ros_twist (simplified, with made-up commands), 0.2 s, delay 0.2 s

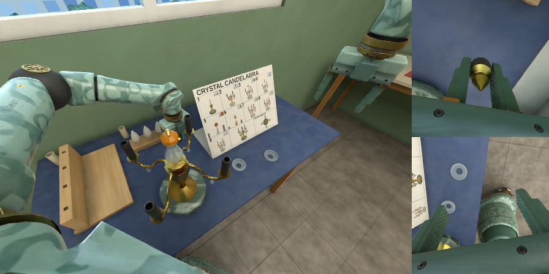R 608 -185 321, 0 0 -100, -29 -96 0, 87. L 514 291 72, 1 -1 -100, 89 -45 1, 25. Base. Head 21 48. Camera 152 28 562, 63 24 -74, 36 -93 0

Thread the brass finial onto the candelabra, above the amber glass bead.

right_twist: {linear: {x: 0.000, y: 0.000, z: 0.000}, angular: {x: 0.00, y: 0.00, z: 0.00}}
right_gripper: {position: 0.087}
left_twist: {linear: {x: -0.004, y: -0.005, z: 0.243}, angular: {x: 0.02, y: 0.03, z: 0.49}}
left_gripper: {position: 0.000}
cmd_vel: {linear: {x: 0.000, y: 0.000}, angular: {z: 0.00}}
head: {pan: 0.00, tilt: 0.00}
